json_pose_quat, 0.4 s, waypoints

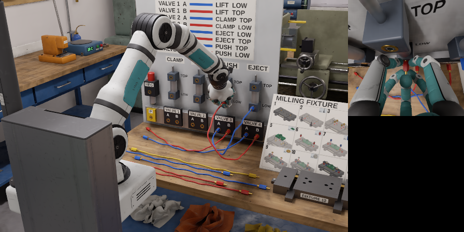R 796 -64 197, 62 15 -77, -64 -46 -61, 24, tips 0 -25 147, 22 -7 146, 3 14 146, 12 -17 93, -13 2 146. Base. Camera -719 -664 799, 81 45 -38, 47 -88 -3
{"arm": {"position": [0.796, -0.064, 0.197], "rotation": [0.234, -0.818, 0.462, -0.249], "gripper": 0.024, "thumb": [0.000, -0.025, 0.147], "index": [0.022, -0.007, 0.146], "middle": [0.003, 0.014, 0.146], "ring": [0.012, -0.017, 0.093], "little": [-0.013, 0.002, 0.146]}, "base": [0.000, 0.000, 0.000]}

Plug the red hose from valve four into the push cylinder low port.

{"arm": {"position": [0.803, -0.066, 0.197], "rotation": [0.237, -0.818, 0.460, -0.252], "gripper": 0.009, "index": [0.028, -0.014, 0.149], "middle": [-0.003, -0.001, 0.138], "ring": [0.012, -0.017, 0.094], "little": [0.000, 0.003, 0.138]}}
